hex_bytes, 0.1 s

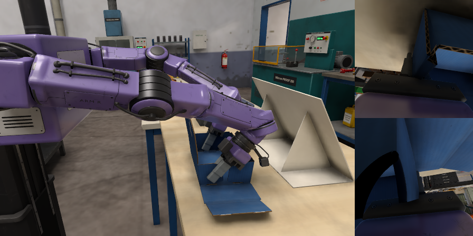R 90 380 588, -66 75 -8, 11 0 -99, 6. L 98 390 817, -43 90 -3, 6 0 -100, 14. Base. Camera 413, -1 31 95, 100 4 0

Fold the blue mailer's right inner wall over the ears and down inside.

800800800800800800F50806801804800800800DDE800800800
